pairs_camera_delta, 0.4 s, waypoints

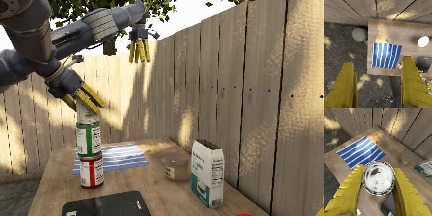R -237 0 752, 36 59 72, 86 8 -50, 65. L -111 -223 1125, 0 99 16, 50 14 -85, 110. Camera 383, 0 -99 -16

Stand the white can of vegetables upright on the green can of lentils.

R: position x=+0 y=+0 z=+0 rotation rx=-0.1 ry=+0.0 rz=+0.0 grip=+28
